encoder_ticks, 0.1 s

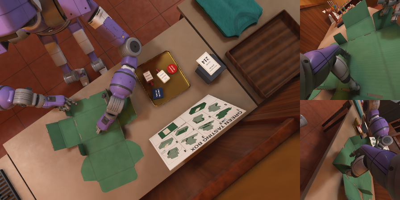R joints 65 63 -55 137 52 -49 -29, 408 -108 63, 46 -2 -89, 5 100 0, 29, tips 15 33 124, 24 103 125, 6 50 125, -10 40 66. L joints 79 30 -52 87 68 -63 -27, 560 50 15, 2 -2 -100, -42 91 -3, 96, tips 15 11 122, 24 -106 124, 6 -107 125, -10 -40 66. Torso joints 334. Base. Camera 711 245 1179, -14 6 -99, 42 91 0
2786,2764,1421,3601,2644,1486,1719,29,15,33,124,24,103,125,6,50,125,-10,40,66,2943,2387,1456,3037,2820,1334,1743,96,15,11,122,24,-106,124,6,-107,125,-10,-40,66,334,0,0,2048

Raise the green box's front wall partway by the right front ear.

2888,2729,1401,3515,2841,1418,1665,26,15,35,124,24,104,124,6,51,125,-10,40,66,2943,2379,1447,3021,2819,1329,1736,96,14,7,123,24,-106,124,7,-107,126,-10,-40,66,334,0,0,2048
